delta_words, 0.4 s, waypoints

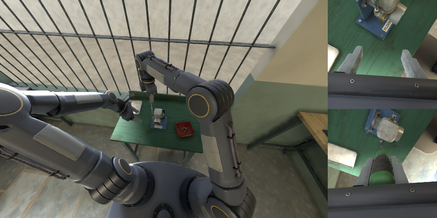R -75 458 437, 0 100 0, 39 0 -92, 29. L -162 571 387, 47 87 17, 35 0 -94, 70. Base. Head 9 52. Camera 1535, 0 79 61, 100 0 0

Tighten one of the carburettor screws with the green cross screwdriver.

R left 1 up 2 away 1 ccw 53 close 10 L right 0 B500500500
